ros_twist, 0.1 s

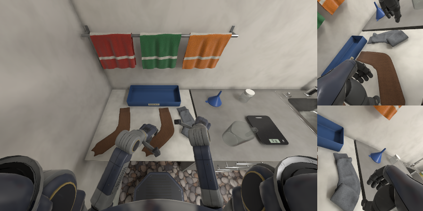R 388 -217 414, 13 -9 -99, 83 -53 16, 36, tips 15 21 124, 21 73 125, 4 72 126, -13 73 122, -28 75 109. L 330 40 401, 0 0 -100, -87 50 0, 46, tips 15 -16 124, 21 -77 125, 4 -77 125, -12 -78 122, -28 -80 109. Base. Head 0 52. Camera 106 0 986, 62 0 -79, 0 -100 0

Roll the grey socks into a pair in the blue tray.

right_twist: {linear: {x: 0.000, y: 0.067, z: -0.119}, angular: {x: -0.04, y: -0.12, z: -0.23}}
right_gripper: {position: 0.037}
right_thumb: {thumb_x: 0.000, thumb_y: 0.000, thumb_z: 0.000}
right_index: {index_x: 0.000, index_y: 0.000, index_z: 0.000}
right_middle: {middle_x: 0.000, middle_y: 0.000, middle_z: 0.000}
right_ring: {ring_x: 0.000, ring_y: 0.000, ring_z: 0.000}
right_little: {little_x: 0.000, little_y: 0.000, little_z: 0.000}
left_twist: {linear: {x: 0.000, y: 0.000, z: 0.000}, angular: {x: 0.00, y: 0.00, z: 0.00}}
left_gripper: {position: 0.046}
left_thumb: {thumb_x: 0.000, thumb_y: 0.000, thumb_z: 0.000}
left_index: {index_x: 0.000, index_y: 0.000, index_z: 0.000}
left_middle: {middle_x: 0.000, middle_y: 0.000, middle_z: 0.000}
left_ring: {ring_x: 0.000, ring_y: 0.000, ring_z: 0.000}
left_little: {little_x: 0.000, little_y: 0.000, little_z: 0.000}
cmd_vel: {linear: {x: 0.000, y: 0.000}, angular: {z: 0.00}}
head: {pan: 0.00, tilt: 0.00}
